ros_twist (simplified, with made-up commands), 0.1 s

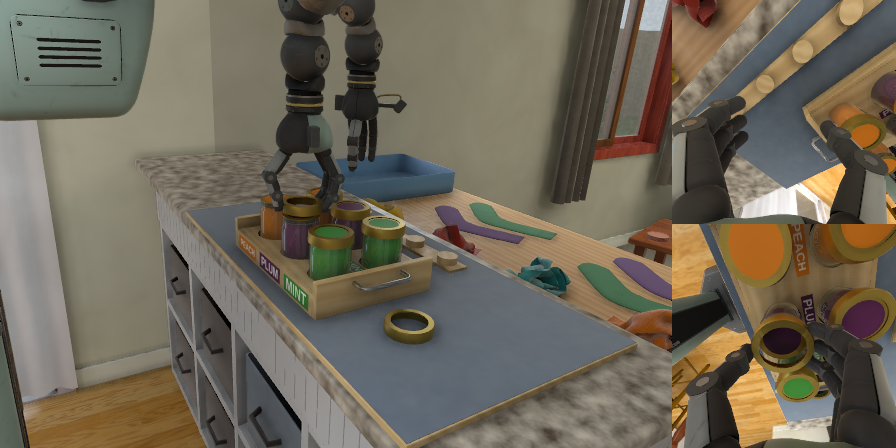R 392 -18 144, 0 -1 -100, 98 -21 0, 66, tips 0 -43 145, 23 35 147, 0 41 147, -23 32 147. L 620 149 164, 0 0 -100, -72 -70 1, 86, tips 0 53 145, 23 -51 146, 0 -51 147, -23 -51 146. Camera -21 -736 399, 52 78 -34, 84 -54 4

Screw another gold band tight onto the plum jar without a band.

right_twist: {linear: {x: -0.007, y: 0.014, z: -0.020}, angular: {x: 0.11, y: 0.06, z: 0.00}}
right_gripper: {position: 0.051}
right_thumb: {thumb_x: 0.000, thumb_y: 0.000, thumb_z: 0.000}
right_index: {index_x: 0.000, index_y: 0.000, index_z: 0.000}
right_middle: {middle_x: 0.000, middle_y: 0.000, middle_z: 0.000}
right_ring: {ring_x: 0.000, ring_y: 0.000, ring_z: 0.000}
left_twist: {linear: {x: 0.000, y: 0.000, z: 0.000}, angular: {x: 0.00, y: 0.00, z: 0.00}}
left_gripper: {position: 0.087}
left_thumb: {thumb_x: 0.000, thumb_y: 0.000, thumb_z: 0.000}
left_index: {index_x: 0.000, index_y: 0.000, index_z: 0.000}
left_middle: {middle_x: 0.000, middle_y: 0.000, middle_z: 0.000}
left_ring: {ring_x: 0.000, ring_y: 0.000, ring_z: 0.000}
